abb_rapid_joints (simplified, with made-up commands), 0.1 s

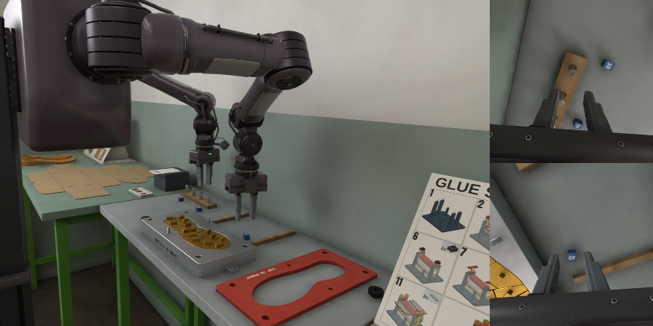R joints 91 12 -115 84 -65 3 91, 478 -29 65, 0 0 -100, 95 -31 0, 31. L joints 97 43 -120 83 -65 7 -124, 533 281 88, 0 0 -100, -97 -25 0, 32. Torso joints 824. Base. Camera -118 -775 399, 61 77 -19, 79 -61 3
T_ROB_R: MoveAbsJ [90.7,11.7,-115.1,84.1,-65.2,2.9,90.8], v10, fine, tool0;
T_ROB_R: g_MoveTo 31.2;
T_ROB_L: MoveAbsJ [96.6,42.7,-120.2,83.5,-64.6,7.5,-124.2], v10, fine, tool0;
T_ROB_L: g_MoveTo 32.3;
Set_torso [823.7];
Set_base [0.0,0.0,0.0];

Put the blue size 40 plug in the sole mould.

T_ROB_R: MoveAbsJ [89.1,13.1,-116.3,84.7,-63.6,1.3,89.4], v150, fine, tool0;
Set_base [0.1,-0.1,0.0];
